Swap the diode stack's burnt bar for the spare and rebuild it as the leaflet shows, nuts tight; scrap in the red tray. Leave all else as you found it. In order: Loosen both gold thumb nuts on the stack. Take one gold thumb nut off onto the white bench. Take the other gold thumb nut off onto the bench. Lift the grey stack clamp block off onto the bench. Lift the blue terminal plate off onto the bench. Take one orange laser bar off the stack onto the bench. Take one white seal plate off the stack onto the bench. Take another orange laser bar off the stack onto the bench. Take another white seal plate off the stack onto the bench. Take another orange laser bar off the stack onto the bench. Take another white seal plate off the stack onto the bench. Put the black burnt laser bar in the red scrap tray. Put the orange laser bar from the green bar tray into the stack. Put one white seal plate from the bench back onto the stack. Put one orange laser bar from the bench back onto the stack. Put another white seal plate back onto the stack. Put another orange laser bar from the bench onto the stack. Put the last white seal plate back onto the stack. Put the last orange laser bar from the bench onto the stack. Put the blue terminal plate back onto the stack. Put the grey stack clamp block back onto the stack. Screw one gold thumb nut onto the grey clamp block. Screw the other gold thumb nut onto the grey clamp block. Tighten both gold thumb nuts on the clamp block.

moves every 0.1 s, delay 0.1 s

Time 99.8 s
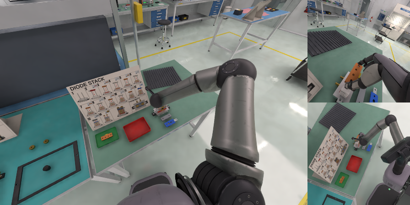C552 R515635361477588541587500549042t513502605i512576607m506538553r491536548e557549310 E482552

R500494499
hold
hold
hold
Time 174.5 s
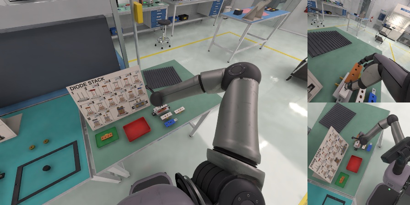C552 R515633361477589540587500550042t513501605i513574606m506537553r491536547e561551310 E482552

R504491496
R512485491
R527487486
R541496484
R550508494
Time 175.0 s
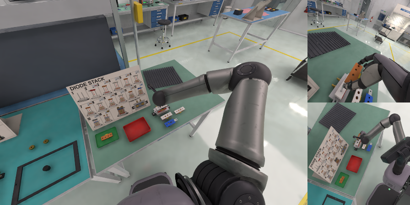C552 R520629358477589540587500550042t513501605i513574606m506537553r491536547e567549307 E482552

R554516506
R556521517e536521480
R556522522
R557522523
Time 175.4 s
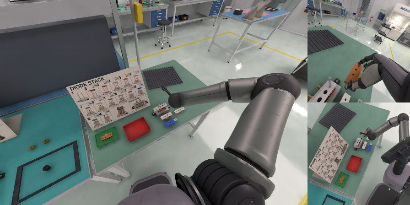C552 R535633359476588540587501550042t513501605i513574606m506537553r491536547e581553299 E482552

R556523523
R554525523
R551528521
R543535517
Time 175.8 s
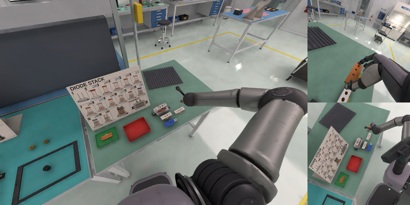C552 R558643368476589540587501550042t513501605i513574606m506537553r491536547e588560294 E482552

R533541513
R519542508501501500500
R508538503
R501528500
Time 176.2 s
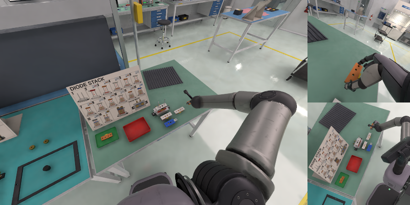C552 R571657373477589540587500550042t513501605i513574606m506537553r491536547e586566297 E482552

R499519499500500500500
R499510499
hold
hold
